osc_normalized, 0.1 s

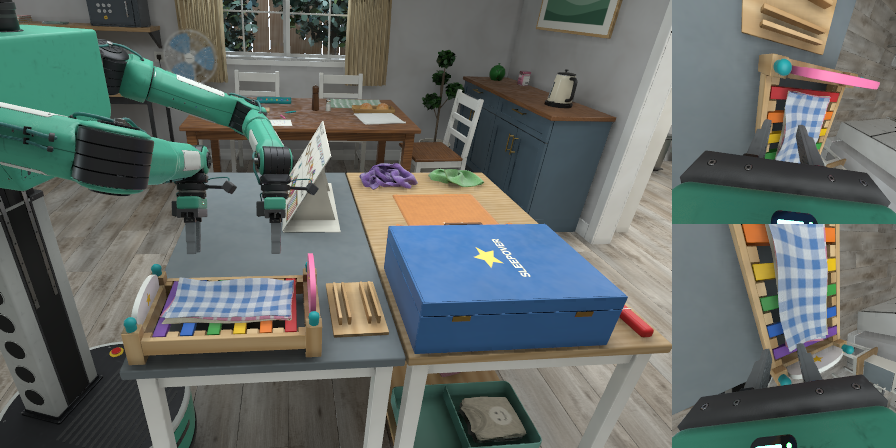R 425 5 150, 15 -42 -89, 28 -85 45, 37. L 610 63 149, 14 -41 -90, 28 -86 43, 37. Base. Camera 925 -773 688, -18 87 -47, 97 22 4

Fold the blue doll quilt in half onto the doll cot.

[-0.043, 0.053, 0.058, 0.066, 0.017, 0.001, 0.19, -0.040, 0.051, 0.061, 0.064, 0.017, 0.000, 0.20, 0.000, 0.000, 0.000]
